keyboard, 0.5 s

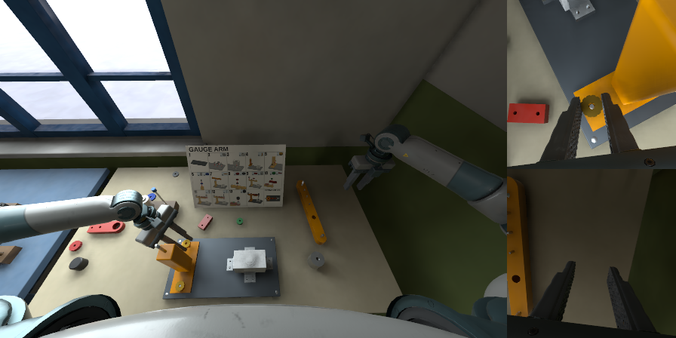R 420 593 401, 0 100 0, 100 0 2, 46. L -256 671 196, 40 91 -13, -32 0 -95, 29. Base. Head 0 50. Camera 735, 0 77 64, 100 0 0

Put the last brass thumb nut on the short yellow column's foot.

L> f9 s1 x10
